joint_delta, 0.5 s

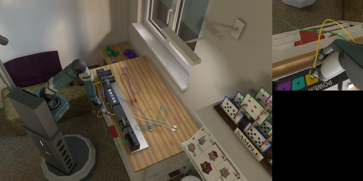R joints 51 42 136 -26 -133, 302 -357 829, 12 -86 -50, 34 51 -79, 2, tips 15 31 123, 21 52 123, 6 43 63. Torso joints 671. Base. Camera -577 -974 2351, 61 27 -75, 44 -90 4

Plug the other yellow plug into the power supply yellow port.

R499500500501500498t502511497i499493497m500500500 B500500500
